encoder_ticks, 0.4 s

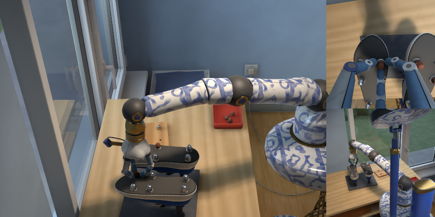R joints -25 64 -14 31 13 81 144, 676 243 174, 7 3 -100, -59 -81 -6, 22, tips 0 -19 146, 17 10 146, -17 9 147. Torso joints 588. Base. Camera 473 1354 1278, 7 -80 -60, -100 -5 -6
1761,2777,1885,2401,2200,2975,3688,22,0,-19,146,17,10,146,-17,9,147,588,0,0,2048

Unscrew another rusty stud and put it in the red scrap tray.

1760,2783,1881,2390,2202,2983,3726,2,0,-14,145,12,7,145,-11,6,145,588,0,0,2048
